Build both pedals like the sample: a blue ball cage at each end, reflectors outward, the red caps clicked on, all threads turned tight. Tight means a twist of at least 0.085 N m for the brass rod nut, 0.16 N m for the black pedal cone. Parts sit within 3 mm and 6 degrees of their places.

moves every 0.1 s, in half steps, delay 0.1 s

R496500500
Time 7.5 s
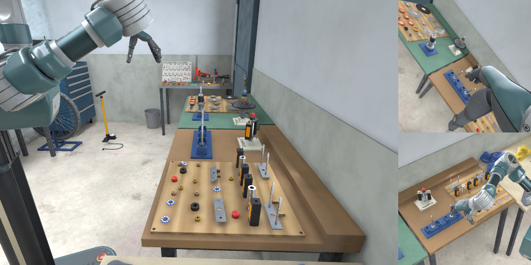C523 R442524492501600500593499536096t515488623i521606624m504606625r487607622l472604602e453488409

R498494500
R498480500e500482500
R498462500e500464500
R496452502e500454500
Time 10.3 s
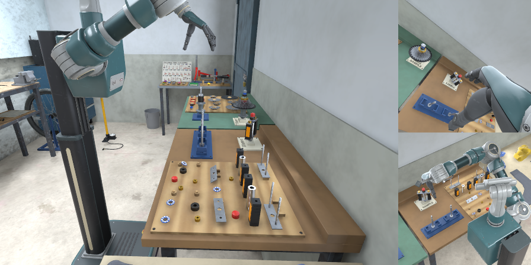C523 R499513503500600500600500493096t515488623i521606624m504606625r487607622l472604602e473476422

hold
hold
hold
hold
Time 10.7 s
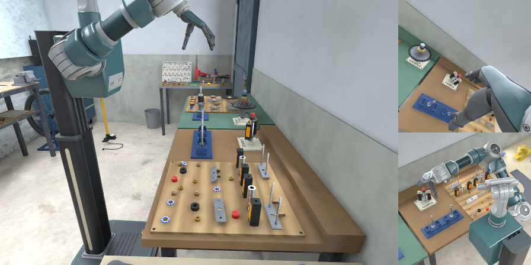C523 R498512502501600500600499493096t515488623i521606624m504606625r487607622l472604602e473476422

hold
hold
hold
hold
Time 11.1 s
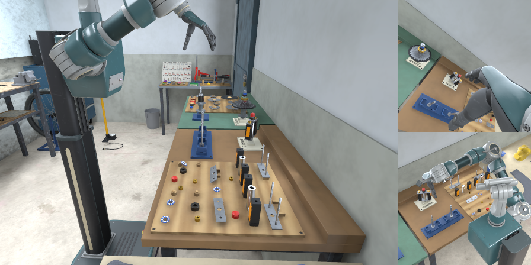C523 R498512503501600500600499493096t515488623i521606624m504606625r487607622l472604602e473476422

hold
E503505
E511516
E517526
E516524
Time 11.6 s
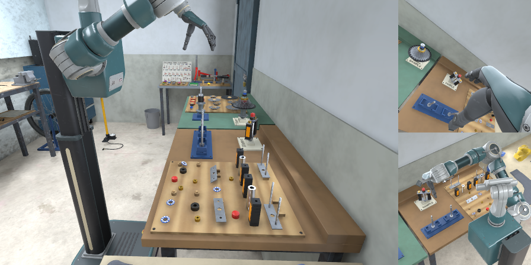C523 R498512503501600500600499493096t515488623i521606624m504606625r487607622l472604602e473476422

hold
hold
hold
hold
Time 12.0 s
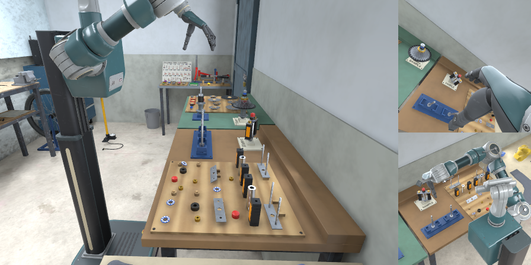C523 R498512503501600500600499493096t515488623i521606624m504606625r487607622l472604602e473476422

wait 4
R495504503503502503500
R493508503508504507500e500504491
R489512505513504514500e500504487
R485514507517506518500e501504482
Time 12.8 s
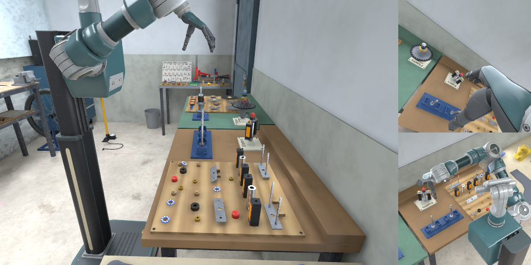C523 R498514503497600503600503491096t515488623i521606624m504606625r487607622l472604602e474476422

R482518508522510525500e501508478
R478520510527514529500e501510473
R475518512532518536500e500512467
R470514516537522542500e498512463
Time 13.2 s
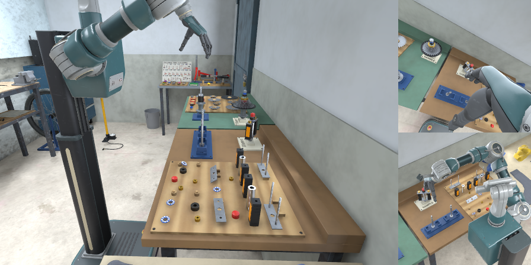C523 R493517505480596522596524486096t515488623i521606624m504606625r487607622l472604602e474477417

R468508517542528547500e499516459
R466498518544534552500e497516455
R469488519545540559500e496518453
R475478518546546567500e493520451
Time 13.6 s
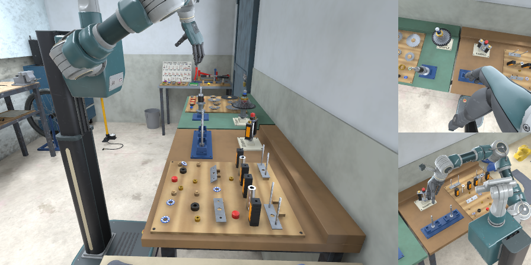C523 R486517510458572555577560480096t515488623i521606624m504606625r487607622l472604602e473480409

R484466518549550572500e491522447
R496452515549556578500e488524446
R512440508550560585500e486524445
R530434499550564594500e484530441
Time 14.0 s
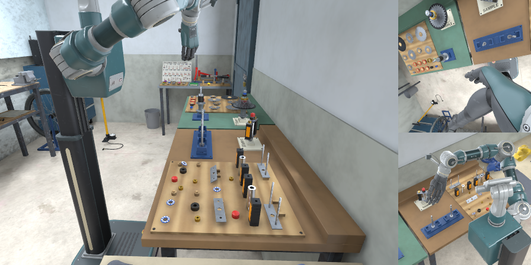C523 R484508514460523589527595488096t515488623i521606624m504606625r487607622l472604602e471484399

R553432486550568598500e481530440
R572436471548568603500e478532442
R591442454548568608500e473530442
R608456437550568613500e471534443
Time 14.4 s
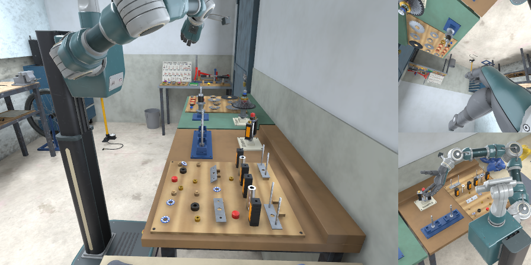C523 R498492510510476597460588526096t515488623i521606624m504606625r487607622l472604602e467489387

R619474419551568615500e470534444
R622498402552568617500e465534443
R617520386552566617500e465536448
R608544375554564616500e461534450
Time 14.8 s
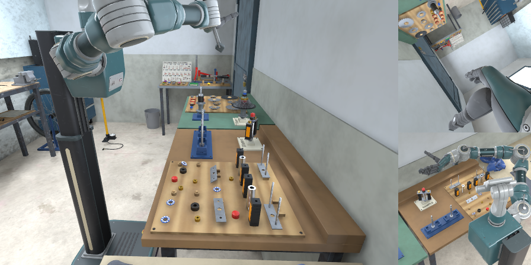C523 R526489490574482565438520576096t515488623i521606624m504606625r487607622l472604602e460495376

R595566368555562614500e461532454
R580586357557562608500
R559604347556564602500e448542449
R533618344554564598500e445544453
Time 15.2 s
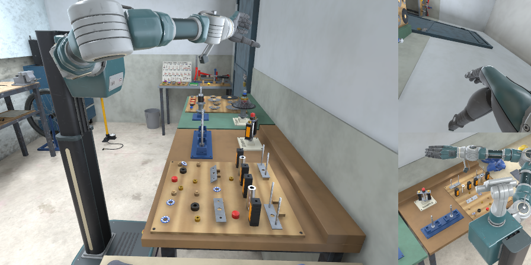C523 R546506460590533529490452587096t515488623i521606624m504606625r487607622l472604602e452501366

R507628353550560594500e442540456
R484628366547558588500e443536462
R464622375541554580500e438530465
R447614381534552573500e434532467
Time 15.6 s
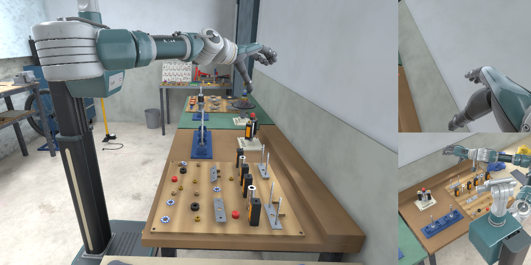C523 R545534429561578516560442555096t515488623i521606624m504606625r487607622l472604602e440510356

R435604389528546566500e434532471
R428590406525540559500e436524477
R427576423522534552500e440522479
R428562441519530546500
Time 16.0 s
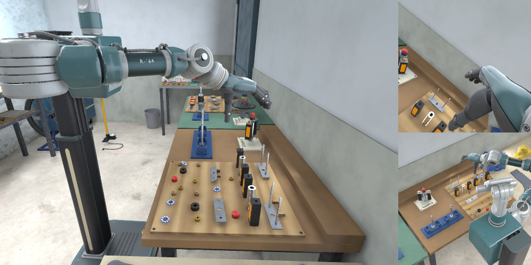C523 R530556406526594520593470520096t515488623i521606624m504606625r487607622l472604602e426516350

R435550455516524539500
R446538468512520532500
R457528478508514523500
R469518486505508515500
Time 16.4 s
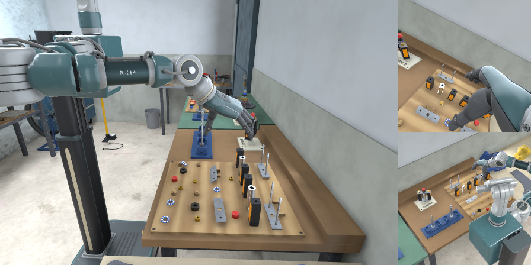C523 R517566397505596529600494501096t515488623i521606624m504606625r487607622l472604602e417518348

R481508493504504509500
R493502499502502504500
hold
hold
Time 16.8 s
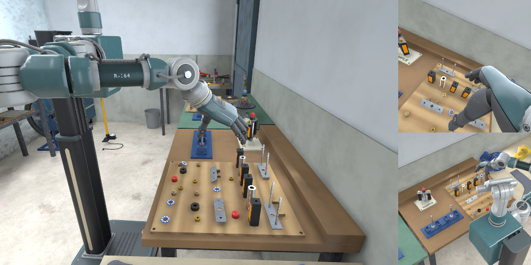C523 R514568396501595531600500498096t515488623i521606624m504606625r487607622l472604602e414519347

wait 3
R495496504
R496496506
hold
hold
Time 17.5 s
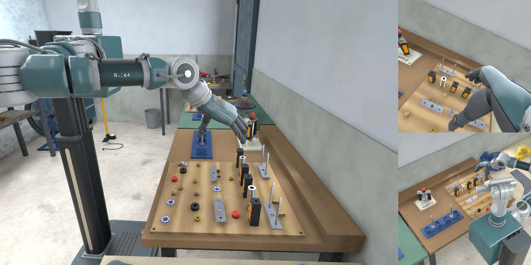C523 R514567396501595531600500498096t515488623i521606624m504606625r487607622l472604602e414519347

hold
hold
Ri499500500m500490500r500497501
Ri497500500m500466493r500476499l501488505
Ri495500500m501446471r501442481l505457504
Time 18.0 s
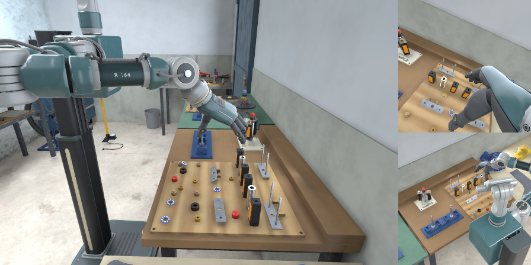C523 R514567396501595531600500498096t515488623i520606624m504599625r487604622l472604603e414519347

Ri495500500m502452457r502441455l507438480
Rm501475463r503465451l505452456
Rl503480459
Rm501498493
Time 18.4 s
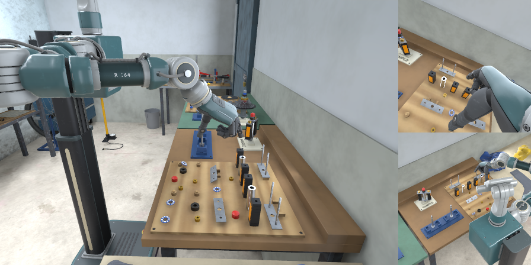C523 R514567396501595531600500498072t515488623i515605624m506544581r490540575l479538574e414519347

Rm501500495l500501492
Rr500500498
Rr500500498l500501497
Rr500500498
Rt500501500i500496501r500500497
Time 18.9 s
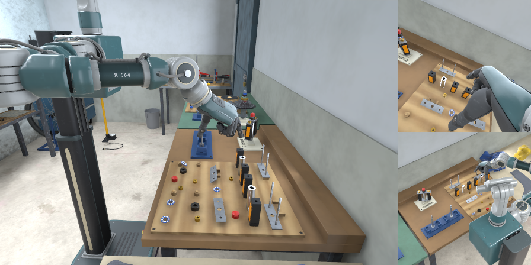C523 R514567396501595531600500498072t515488623i515605624m507544575r490540568l479539560e414519347

R496510502t500506502i500488502
R495524503t500511501i500483497
R494548501t500514500i500486494
R494566501t500511497i500489487
R494584501t500509493i501489486
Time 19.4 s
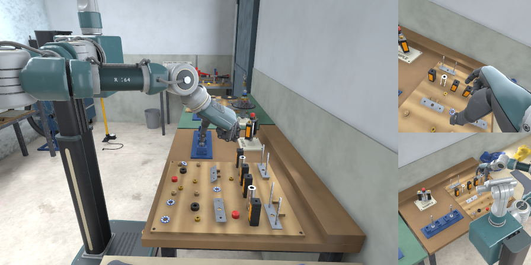C523 R513572396501595531600500498051t515499625i515587622m507544575r490540566l479539559e414520347

R495592503498500501500t500511486i501490490
R495596503t500510485
R495592503t501511489
R495580503t499501500i500498499
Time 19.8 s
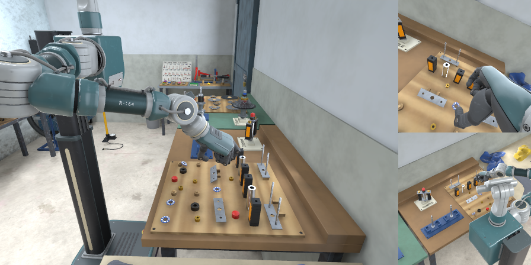C523 R513591396500595530600500498031t516514611i516575608m507544575r490540566l479539559e416523348

R496566502t499504501i501491498m500500498r500501498l500500499
R496550502t500503499i500498500m499500500r500501500l501500500
R496536502t501501497r500500501l500500501
R499518503t501499498m500500501l500500501
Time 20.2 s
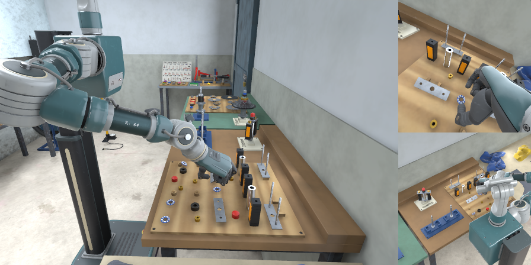C523 R512606396500595530600500498022t515519609i517569607m506544574r490541565l479539559e420527348

R499506503t500501499i500499500
Rt500508498i501492497m500500497r500500498l500500498
Rt501503500i500501500m500499500r499500500l501500500
Rm500500501
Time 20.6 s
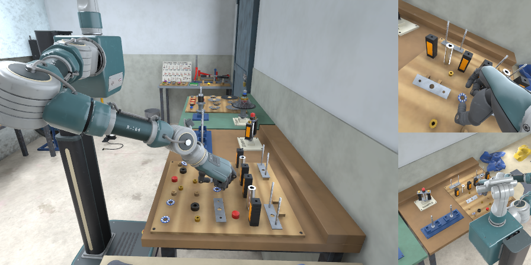C523 R512608396500595530600500498020t516522606i517568607m506544574r490540566l479539559e420528349

R499500503500502500500r500500501l500500501
R503506501t500499500
R502510499499502498500
R500510500
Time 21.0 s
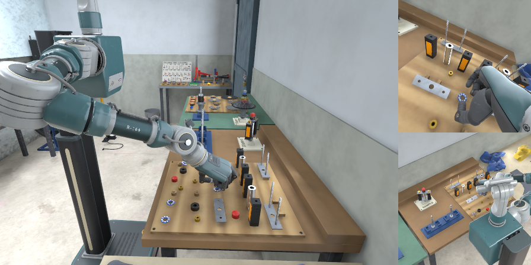C523 R512609396501595530600500497021t517522606i517572607m506544575r490540566l479539560e421528349

R498510501
R499510503
R499512503
R499512503
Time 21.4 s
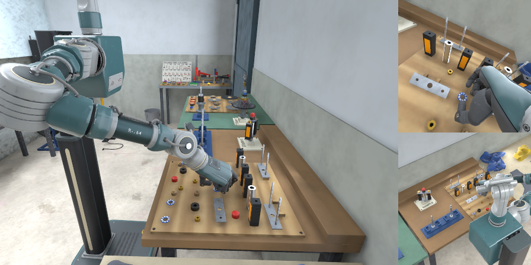C523 R513611395501595530600500497021t517522606i517572607m506544575r490540566l479539560e421529349

R497510503
R497510503
R497508503
R499508503
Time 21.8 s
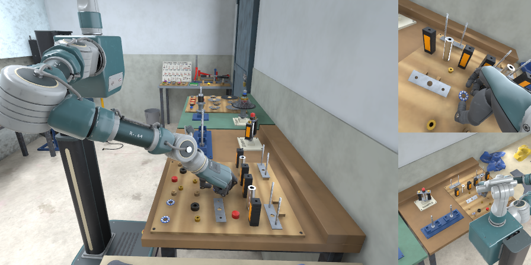C523 R513614395501595530600500497021t517522606i517572607m506544575r490540566l479539560e422530349

R499506503
R499504503
R496502502
hold
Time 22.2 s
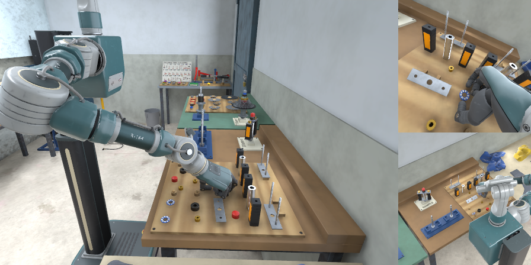C523 R513615395501595530600500497021t517522606i517572607m506544575r490540566l479539560e423530350

hold
hold
R499500503t500502500i500497500
Rt500505500i500495500
hold
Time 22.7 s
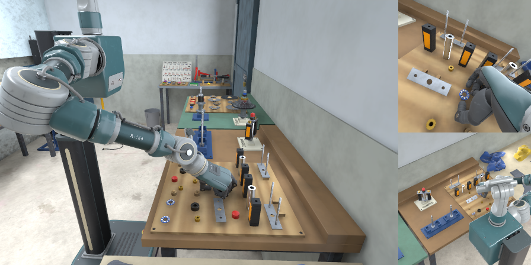C523 R513616395501595530600500497019t517523606i517570608m506544575r490540566l479539560e423530350

Ri500495500
Ri500495500
Rt500502500i500495500
Rt500502500i500495500
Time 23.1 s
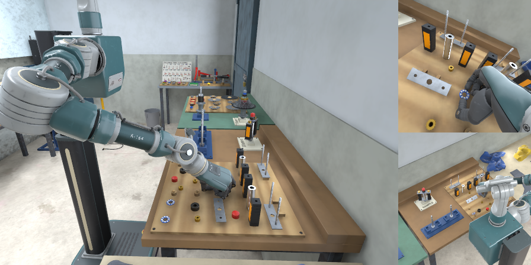C523 R513616395501595530600500497012t517527606i518564608m506544575r490540566l479539560e423530350

Rt500503500i500495500
Rt500501500i500498499m500500499
R497500503t501503498i501497497m500500497r500500498l500500498
Rt501504498i501496497r500500497l501500497
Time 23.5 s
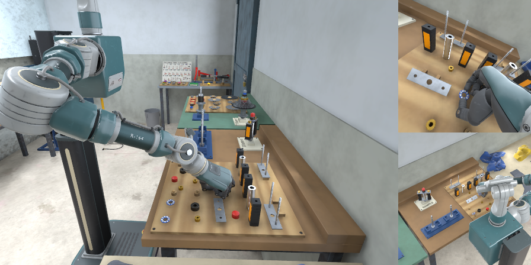C523 R513615395501595530600500497010t517528607i518562608m506544574r490540566l479539560e423530350

Rt500506498i501493498m500500497r500500497
Rm500500497r500500497l501501497
Rt500503499i501495499m500500497r500500497
Rt500504498i501494497m500500497r500500497l500500498
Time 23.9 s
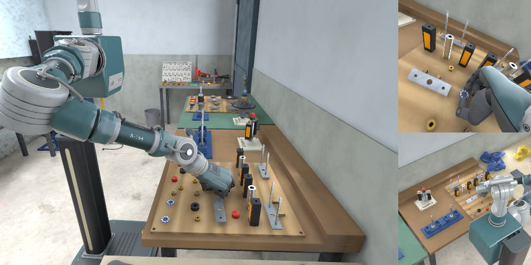C523 R513615395501595530600500497009t518529607i518562608m506544570r490540562l479540556e423530350

R497498503t500505497i501493496m500500497r500500497l500500498
R497482503t500506497i501492496m500500497l500500498
R498458505t500505497i501493497m500500497r500501497l500501498
R497432517500498500500t500503498i501495498m500500497l500501498
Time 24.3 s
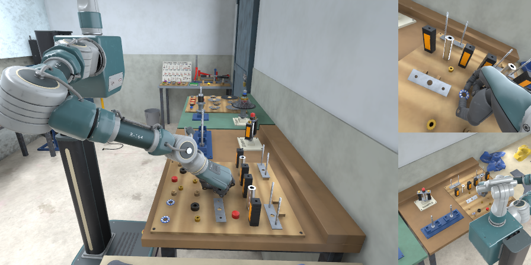C523 R513613395501595530600500497009t518529607i518563608m506544566r490540559l479540553e422530349

R495416533500496500500m500501499r500501499
R493414556500494500500r499502500
R492420574500494500500l500500501
R492430587500492500500
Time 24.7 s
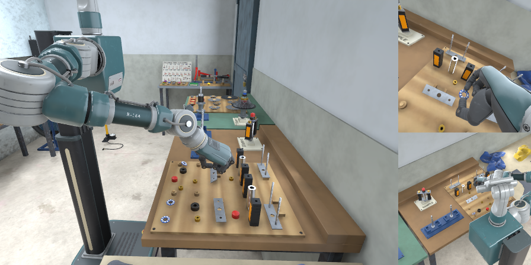C523 R512597403501595530600499500010t518529607i518563608m506545564r490542557l478541552e419526348

R492440596500492500500t500504498i501494498
R489452604500490500500i501493497m500500499r500500499l500500499e545494512
R490458606500490500500t499505497
R488462607500490500500t500506497i502492496l500501499
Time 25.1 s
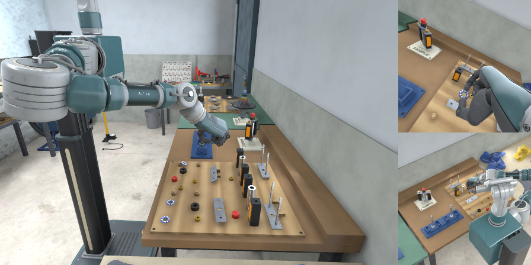C523 R510585423499596530600499506010t518529607i518562609m506545564r490542557l478541552e426525350

R489466609500490500500t500507496i502491495m500500499r500501499
R489470609500490500500i501492496
R489474611500490500500t500504497i501494497e575500538
R488476611500488500500t500503498i501495498m500500501e580494549
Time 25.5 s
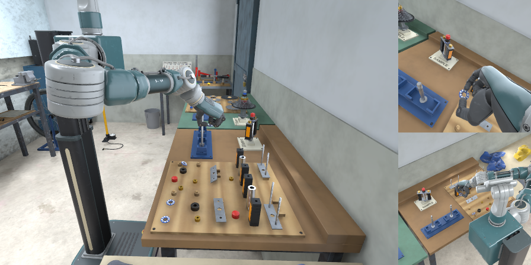C523 R509579445497596529599499512010t518529607i518563608m506545563r490543556l478542551e440526356

R488478611500488500500r500499501l501499501e579498556
R488482611500490500500e578504563
R488486611502490499500m500500501e576500569
R488490613502490499500
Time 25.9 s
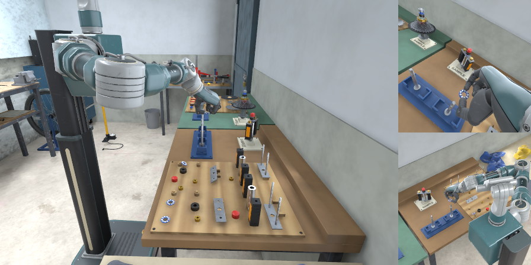C523 R507575468495596529598499520010t518530607i518563609m506545564r490542557l478541552e457525368

R490492612500490500500
R489496611500490500500
R490504606500490500500
R489512591500492500500e541512574
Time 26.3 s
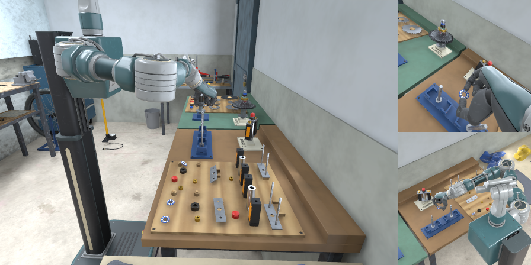C523 R505574490493595529596499527009t518530607i518563609m506545565r490542557l478541552e472526385

R491520570500494500500e529512562
R493526543e515514537
R496528520
R498518505
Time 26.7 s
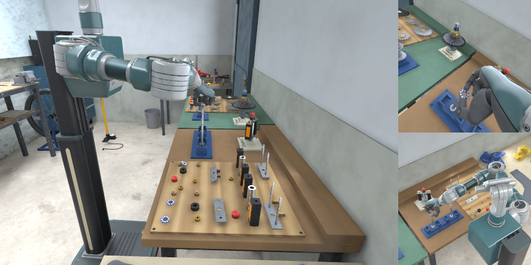C523 R504578503491596528595500531010t518530607i518563609m506545565r490542557l478541552e479529398

hold
hold
hold
R496500502499498498500
R496502500
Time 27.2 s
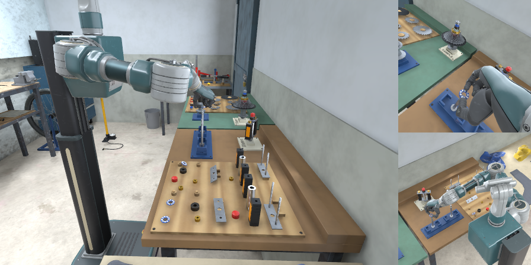C523 R504580503491595528595499531010t518530607i518563609m506545565r490542557l478541552e479530399

R496506500
R498506501
R498506501
R498506501
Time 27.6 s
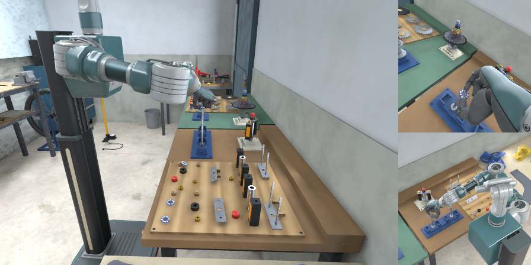C523 R503581503492596528595499532010t518530607i518563609m506545565r490542557l478541552e479531398

R498506501
R499506503
R499506503
R497508503
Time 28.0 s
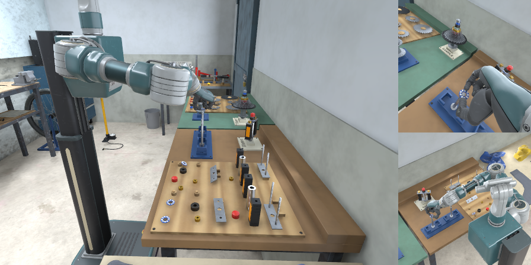C523 R504582503492596528595499532010t518530607i518563609m506545565r490542557l478541552e478532398

R496506502
R496504502
hold
hold
hold
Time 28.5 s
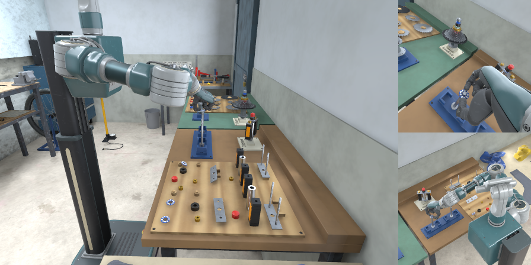C523 R503583503492596528595499532010t518530607i518563609m506545565r490542557l478541552e478533398

R499516503
R499534503
R499550503
R498558501e494530501
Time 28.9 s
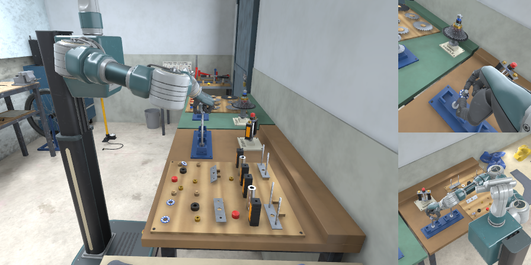C523 R503588503492596528595499532010t518530607i518563609m506545565r490542557l478541552e478535398

R498562501
R496564502
R497562503
R499556503
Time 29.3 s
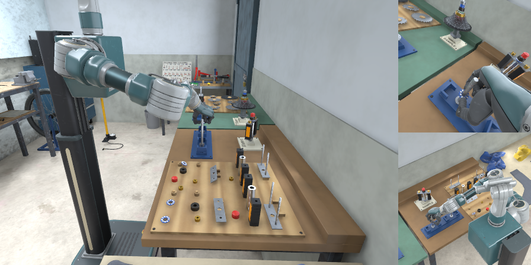C523 R503601503492596528595499532010t518530607i518563609m506545565r490542557l478541552e476542399

R499542503
R498530501
R498516501
hold
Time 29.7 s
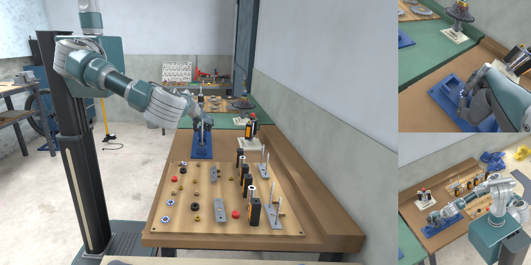C523 R503609503492596528595499532010t518530607i518563609m506545565r490542557l478541552e475548400

hold
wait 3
R498502501
hold
hold
